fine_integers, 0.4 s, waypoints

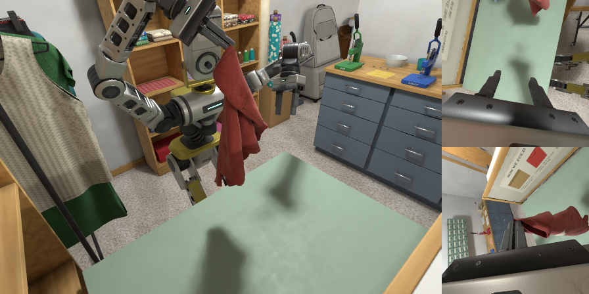R 437 -170 1396, 67 44 -59, -14 -71 -69, 2. L 394 110 1110, 31 -42 -85, -94 1 -34, 60. Base. Camera 895 -536 1523, -67 47 -57, 61 79 -7
43656,-17047,139555,-22762,5213,-8200,219,39370,11026,111013,20051,-21843,8323,5960,0,0,0

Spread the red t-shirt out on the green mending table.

43230,-16524,138986,-22218,8148,-7230,19,39370,11015,111001,20051,-21843,8324,5960,0,-1,0
